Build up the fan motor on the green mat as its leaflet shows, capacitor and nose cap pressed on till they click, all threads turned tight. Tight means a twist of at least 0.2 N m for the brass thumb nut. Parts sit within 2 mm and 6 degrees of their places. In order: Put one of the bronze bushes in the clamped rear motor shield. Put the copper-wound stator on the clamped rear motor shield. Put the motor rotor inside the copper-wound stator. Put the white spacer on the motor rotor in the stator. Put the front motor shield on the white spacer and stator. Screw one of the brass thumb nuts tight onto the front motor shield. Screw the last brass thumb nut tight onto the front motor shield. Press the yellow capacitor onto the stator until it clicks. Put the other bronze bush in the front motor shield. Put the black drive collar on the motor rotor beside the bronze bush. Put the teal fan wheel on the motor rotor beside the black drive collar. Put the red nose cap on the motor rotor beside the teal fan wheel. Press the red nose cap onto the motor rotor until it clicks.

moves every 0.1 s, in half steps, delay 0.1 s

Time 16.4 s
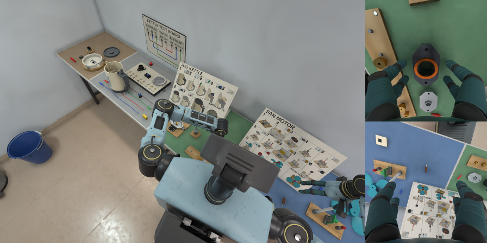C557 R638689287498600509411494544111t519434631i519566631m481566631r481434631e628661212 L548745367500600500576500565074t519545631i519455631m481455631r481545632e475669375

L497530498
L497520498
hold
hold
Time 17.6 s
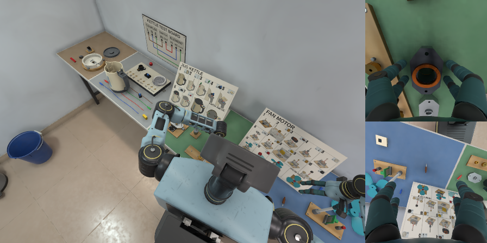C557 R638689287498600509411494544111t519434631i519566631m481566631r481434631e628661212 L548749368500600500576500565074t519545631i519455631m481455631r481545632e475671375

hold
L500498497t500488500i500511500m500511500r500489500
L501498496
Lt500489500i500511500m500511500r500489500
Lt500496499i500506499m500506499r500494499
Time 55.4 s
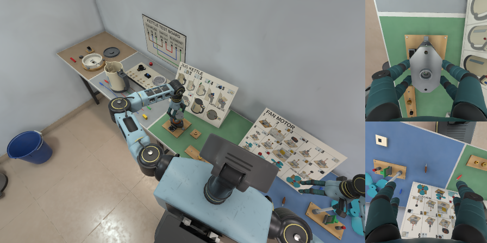C557 R638689287498600509411494544111t519434631i519566631m481566631r481434631e628661212 L491723412500600500565500576053t519534631i519465631m481465631r481534631e431655365

L498558499
L498546499
L500526497
hold
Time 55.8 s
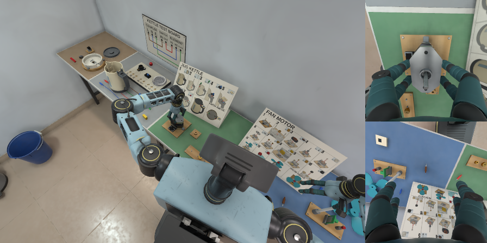C557 R638689287498600509411494544111t519434631i519566631m481566631r481434631e628661212 L491732412500600500565500576053t519534631i519465631m481465631r481534631e433658366

hold
hold
L498506499500502500500
L498514499
L498522499
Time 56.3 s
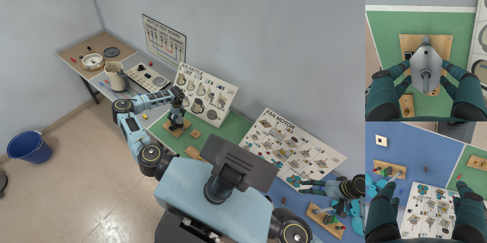C557 R638689287498600509411494544111t519434631i519566631m481566631r481434631e628661212 L491734412500600500566500575053t519534631i519465631m481465631r481534631e433658366

L498524499
L498518499
hold
hold
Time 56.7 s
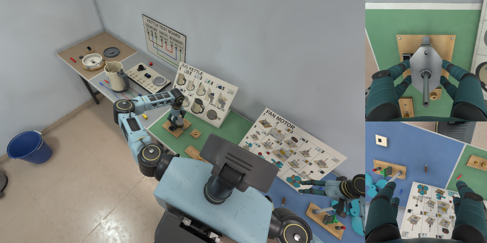C557 R638689287498600509411494544111t519434631i519566631m481566631r481434631e628661212 L491738412500600500566500575053t519534631i519465631m481465631r481534631e434660366

hold
L500500497t500493499i500511498m500513498r500488498
Lt500498500i500504500m500504500r500496500
Lt500501500i500499500m500499500r500501500
Lt500503500i500497500m500497500r500503500
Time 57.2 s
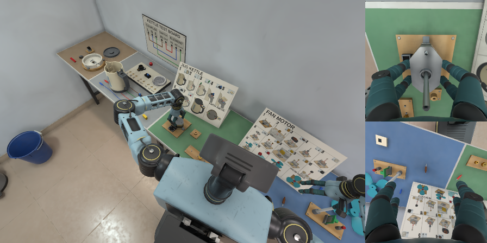C557 R638689287498600509411494544111t519434631i519566631m481566631r481434631e628661212 L491738412500600500566500575055t519535631i519464631m481464631r481535631e434660366

Lt500505500i500495500m500495500r500505500
Lt500510500i500491500m500491500r500510500
L498498499t500507500i500493500m500493500r500508500
Li500496500m500496500r500505500
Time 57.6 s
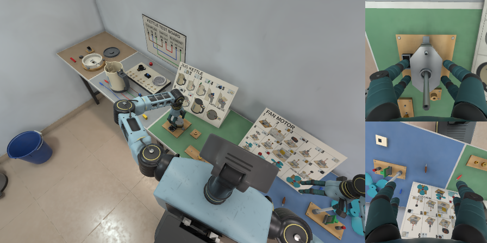C557 R638689287498600509411494544111t519434631i519566631m481566631r481434631e628661212 L491738412500600500566500575070t519543631i519457631m481457631r481543631e434660366

hold
hold
R490488510500490500500t500512500i500488500m500488500r500512500 L498470499
R479480524498476499500 L497438498
R461490551498456499500t500511500i500489500m500489500r500511500 L487400488501500498500
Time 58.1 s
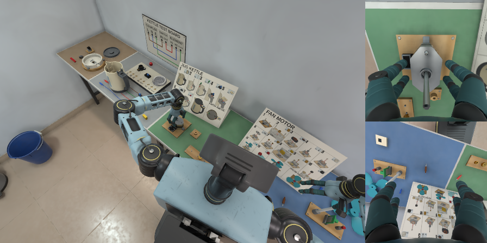C557 R637688288497600508409494542104t519440632i519561632m481561632r481439632e630660214 L491735412500600501566500575072t519544631i519456631m481456631r481544631e433658366

R446512572497436498500t500510499i500490499m500490499r500510499 L473382472
R431540591497420498500t500511500i500489500m500489500r500511500 L454374452500500497500
R423560602495412496500t500511500i500489500m500489500r500511500 L440376437501502496500
R420576605497408498500t500512500i500489500m500489500r500511500 L428386423499502494500
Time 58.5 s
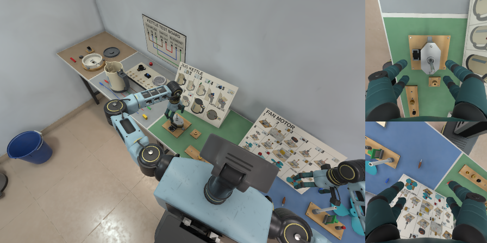C557 R628691301497600504400497504077t519454631i519548631m481548631r481452631e639652228 L486715407502600502566497575072t519544631i519456631m481456631r481544631e422653358

R420588605498408496500t500512500i500489500m500489500r500511500 L420394414499500494500
R422600599500412497500t500512500i500489500m500489500r500511500e529476637 L415406407498500496500
R427610593501418496500t500512500i500489500m500489500r500511500e515486642 L413414403498500496500
R439616577502430497500t500505500i500488500m500488500r500512500 L415430407498500496500
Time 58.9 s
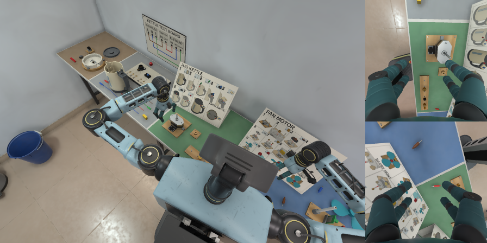C557 R614707320498600499413498451051t519468631i519535631m481535631r481465631e644647253 L472696392505600504566494575072t519544631i519456631m481456631r481544631e409651339

R451614561504444498500t500505500i500495500m500495500r500505500 L423448413498500496500
R468596539504464498500t500503500i500494500m500494500r500506500 L439472431e476524416
R484572521504480498500t500505499i500495499m500495499r500505499 L459490451498502499500
R494542508t500510497i500485496m500485496r500515496 L479500474
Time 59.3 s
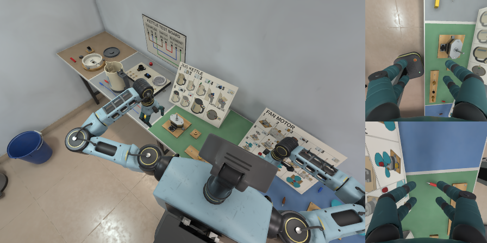C557 R606725330500600498432499426036t519475631i519527632m481527632r481473632e644650268 L459688378508600505566491575072t519544631i519456631m481456631r481544631e403655323

R499520502t500501500i500498500m500498500r500502500 L491502488
Rt500497501
R501502498502500501500
hold
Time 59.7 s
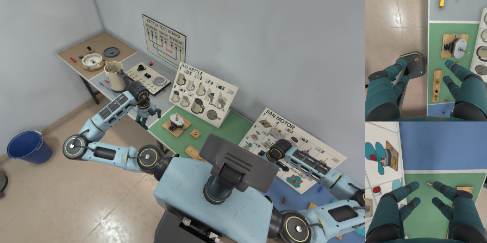C557 R605729331500600500434500425029t519477631i519522631m481522631r481478631e644651269 L458688376508600504566492574072t519544631i519456631m481456631r481544631e403656321

Ri500502500m500502500
Rr500499500
R500498497 B500504498
B499512496
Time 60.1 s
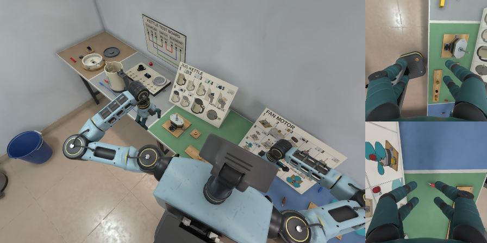C557 R605729331500600500434500425033t519475631i519524631m481524631r481476631e643651269 L458688376508600504566492574072t519544631i519456631m481456631r481544631e402655322

B498522492
B497530489
B496538487
B496545485
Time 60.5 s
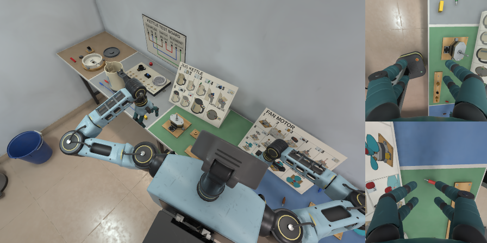C557 R598729332500600500432500427033t519475631i519525631m481525631r481476631e632651269 L451688382508600504568492573072t519544631i519456631m481456631r481544631e393655329

B495552482
B495557480
B495561478
B495564477
